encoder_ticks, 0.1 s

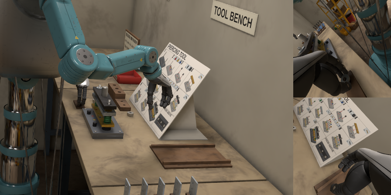R joints 2 48 -12 111 41 -59 10, 420 -327 994, 0 0 -100, 97 26 0, 44, tips 15 18 125, 24 77 125, 7 77 125. L joints 28 40 -69 89 80 -48 -71, 293 135 850, 0 0 -100, 17 99 0, 20, tips 15 -29 124, 24 -63 126, 7 -64 125. Torso joints 489. Base. Camera -370 -1679 1520, 46 83 -31, 89 -44 12
2069,2594,1906,3307,2511,1379,2162,44,15,18,125,24,77,125,7,77,125,2365,2500,1267,3063,2957,1497,1244,20,15,-29,124,24,-63,126,7,-64,125,489,0,0,2048

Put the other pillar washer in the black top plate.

2069,2594,1906,3307,2512,1379,2162,45,16,17,125,23,77,125,7,77,125,2366,2510,1262,3120,2919,1492,1308,5,16,-38,122,23,-60,125,7,-60,124,489,0,0,2048
